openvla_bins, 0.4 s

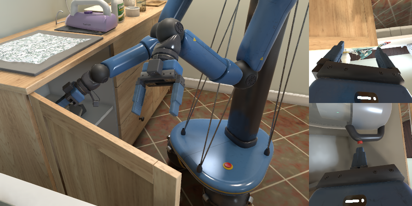R -391 22 966, -79 61 1, 37 48 -79, 0. L 0 16 594, -19 93 -32, 86 0 -51, 94. Camera 702, 0 -86 -52

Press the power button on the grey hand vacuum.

178 111 141 128 117 121 109 128 128 128 128 128 128 255
